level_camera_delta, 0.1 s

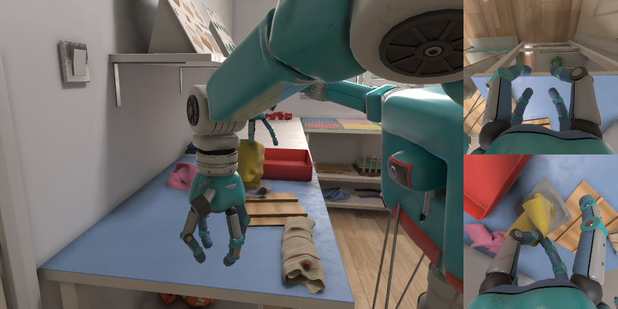R 63 210 1000, -1 100 3, -14 3 -99, 0, tips 0 -6 121, 76 0 122, 0 7 120, -75 0 122. L -21 262 445, 0 100 0, -82 0 -57, 44, tips 0 29 123, 29 0 123, 0 -29 123, -28 0 123. Base. Camera 371, 0 24 97, 100 0 0

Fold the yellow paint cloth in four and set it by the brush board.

R500508491502497500500t500516489i500500500m500477481r500500500 L500500500500500500501i500500500m500500500r500500500 B500500500
